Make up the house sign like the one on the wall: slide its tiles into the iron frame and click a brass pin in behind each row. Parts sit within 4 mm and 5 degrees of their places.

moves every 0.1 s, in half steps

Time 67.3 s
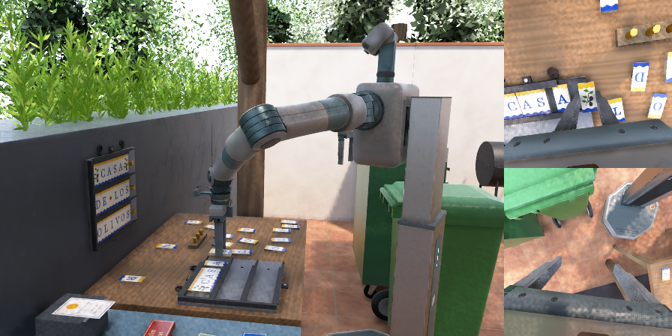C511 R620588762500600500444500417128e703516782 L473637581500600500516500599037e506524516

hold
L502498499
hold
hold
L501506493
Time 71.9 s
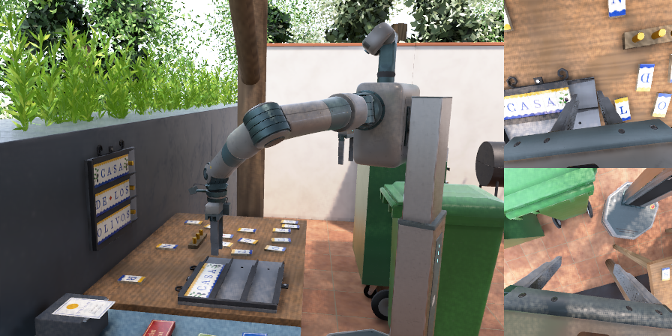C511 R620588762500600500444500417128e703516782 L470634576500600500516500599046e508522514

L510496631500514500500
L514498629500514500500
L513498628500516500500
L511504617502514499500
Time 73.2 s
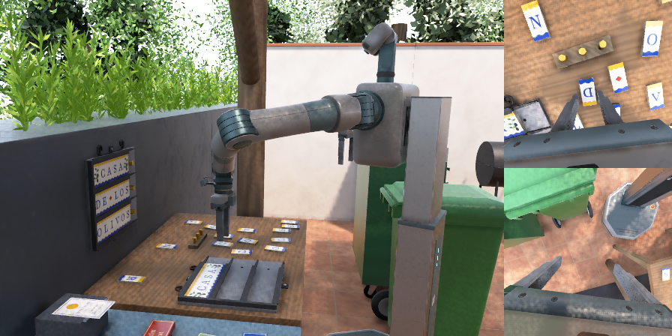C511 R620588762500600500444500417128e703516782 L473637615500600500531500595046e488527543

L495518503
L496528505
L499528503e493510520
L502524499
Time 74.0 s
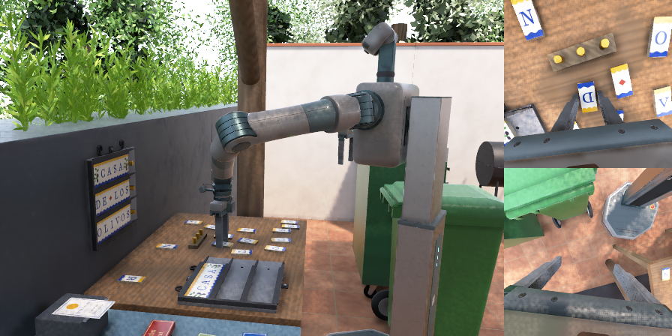C511 R620588762500600500444500417128e703516782 L472643616500600500531500595046e487530546

L502498499500500500460
L502498499500500500460
L502498499500500500463
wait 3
L502482499
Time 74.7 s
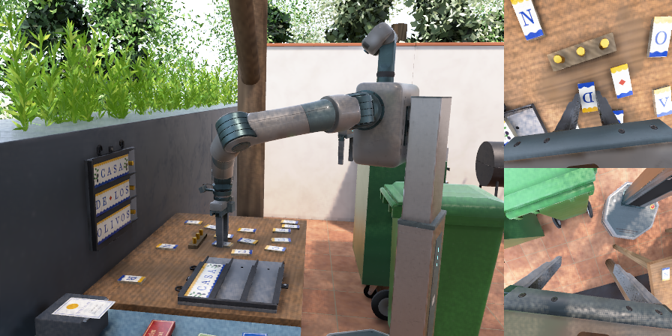C511 R620588762500600500444500417128e703516782 L472643616500600500531500595037e487530546

L501464497500498500500
L503454494500484500500
L508456486500466500500
L515466473500440500500
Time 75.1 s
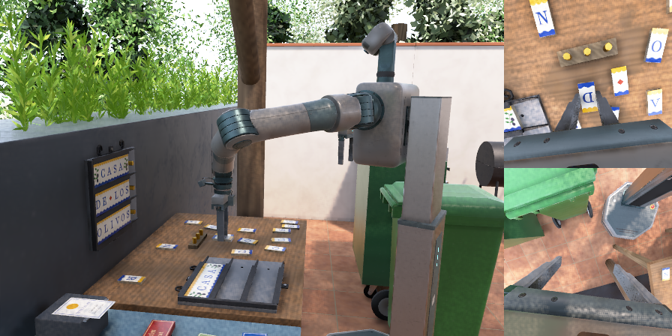C511 R620588763500600500444500417128e703516782 L473636615500600500518500598037e489527543

L523474462500418500500
L527486453500402500500e524494453
L528492451502398499500e527498453
L528498451502396499500e526496456
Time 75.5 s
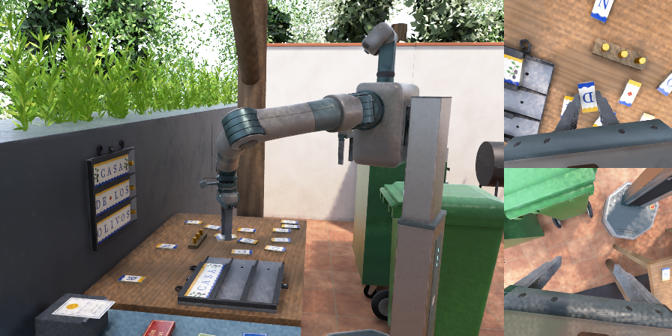C511 R620588762500600500444500417128e703516782 L477633607499600500461499592037e493526534

L530498450499396498500
L530500450499396498500
L529498450499398498500
L528498451500398500500
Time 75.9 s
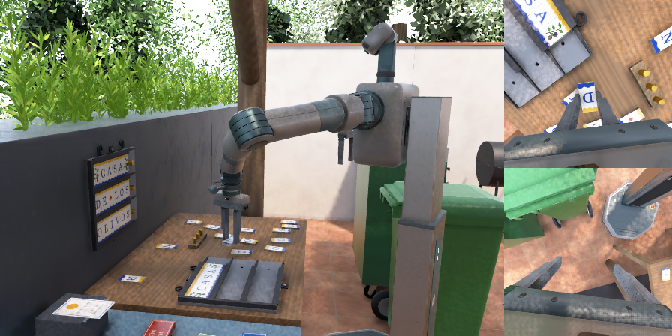C511 R620588762500600500444500417128e703516782 L482633598500600500414500552037e498526526

L529498450500396500500
L529500450500396500500
L528502451500396500500
L529504452499396498500
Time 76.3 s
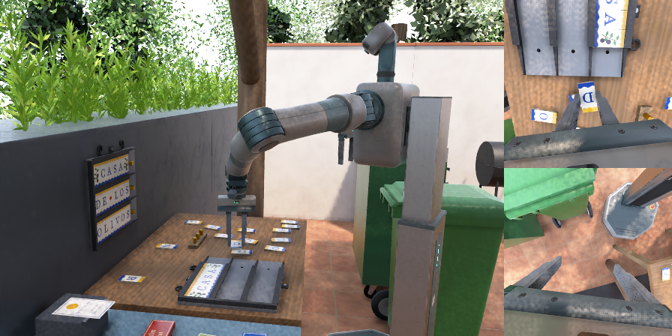C511 R620588762500600500444500417128e703516782 L487634590500600500400500490037e505526518

L527506453499396498500
L525506459500398500500
L522506461500398500500
L520506466500396500500
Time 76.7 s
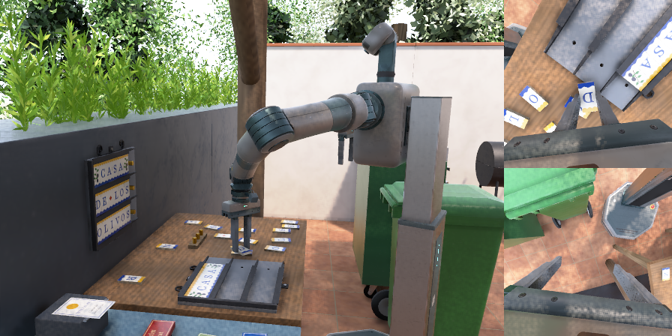C511 R620588762500600500444500417128e703516782 L491635582500600500425500434037e510525512

L517506473500398500500
L514506476500406500500
L512504480500420500500
L508502486500440500500
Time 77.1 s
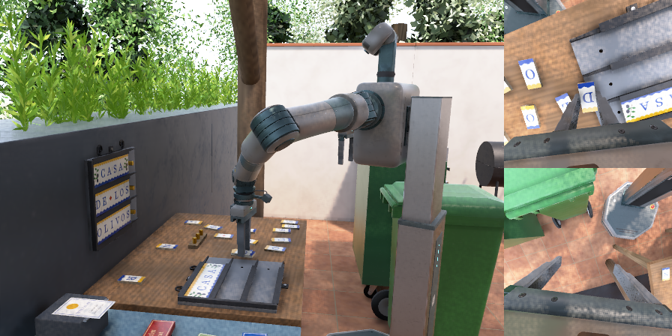C511 R620588762500600500444500417128e703516782 L493636578500600500471500404037e513524509

L506500490500460500500
L504500495500478500500
hold
hold
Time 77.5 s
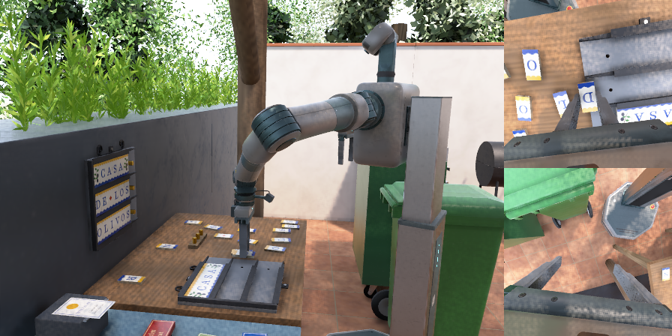C511 R620588762500600500444500417128e703516782 L494637578500600500484500401037e514524509

L502498499
hold
L503500496
L502506492
L502514483
L501518472
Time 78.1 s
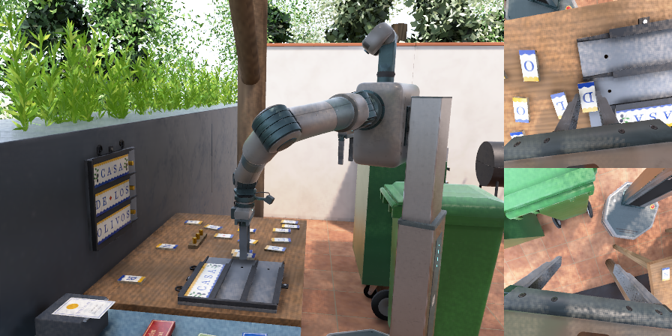C511 R620588762500600500444500417128e703516782 L494638576500600500484500401037e514524508

L500516463
L497510454500498500500
L495504448
L493500445
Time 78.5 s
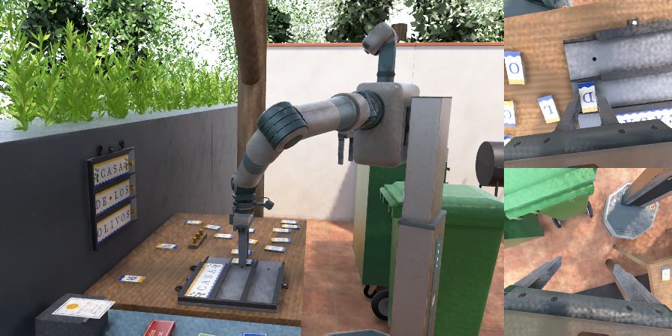C511 R620588762500600500444500417128e703516782 L493640568500600500485500401037e517522505

L492498447
L494498455
L496498468500500500510
L498498480498500501509
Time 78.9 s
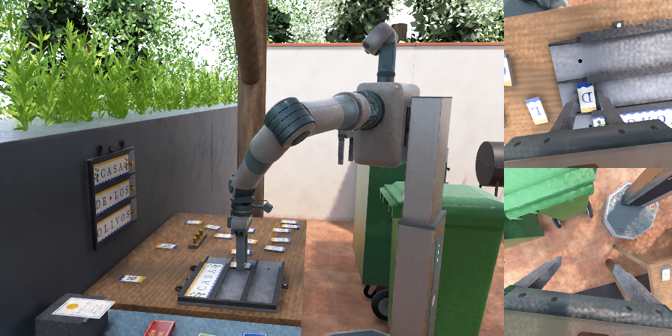C511 R620588762500600500444500417128e703516782 L492640561500600500485500401047e521520502

hold
hold
hold
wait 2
L503480501
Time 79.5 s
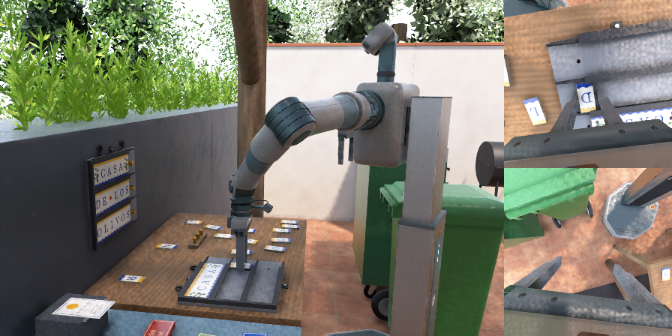C511 R620588762500600500444500417128e703516782 L492640560500600499485499401046e522519502

L504464507
L518458538
L535466572
L549480603
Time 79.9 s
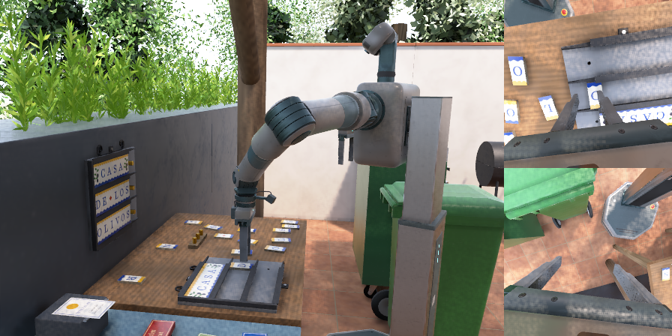C511 R620588762500600500444500417128e703516782 L494635566500600500485500401046e522519502

L554490616
L558498623
L559498625
L561498624e423556588
